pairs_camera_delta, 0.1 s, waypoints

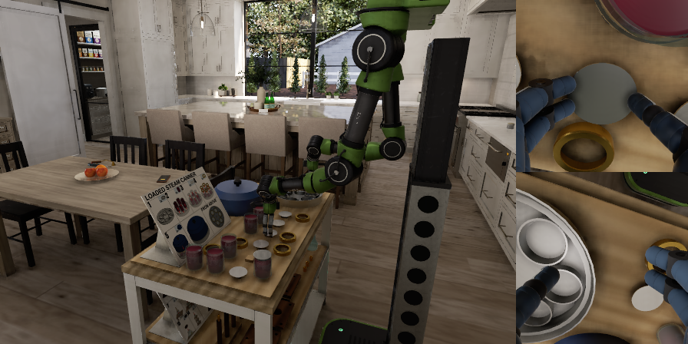R 275 69 1707, 0 96 27, 1 27 -96, 76, tips 0 -47 146, 12 46 147, -12 46 147. L 51 254 1466, 0 96 29, 20 -28 94, 46, tips 0 32 146, 12 -31 147, -12 -32 147. Base. Camera 1516, 0 -96 -29

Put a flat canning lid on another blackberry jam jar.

R: position x=+1 y=+0 z=+1 grip=+1 thumb thumb_x=+0 thumb_y=+0 thumb_z=+0 index index_x=+0 index_y=+0 index_z=+0 middle middle_x=+0 middle_y=+0 middle_z=+0 | L: position x=+1 y=+1 z=+1 rotation rx=-0.9 ry=-0.1 rz=+0.0 grip=-17 thumb thumb_x=+0 thumb_y=-8 thumb_z=-2 index index_x=+0 index_y=+6 index_z=-1 middle middle_x=+0 middle_y=+6 middle_z=-1 | base forward=+1 left=+0 turn_left=+0.0
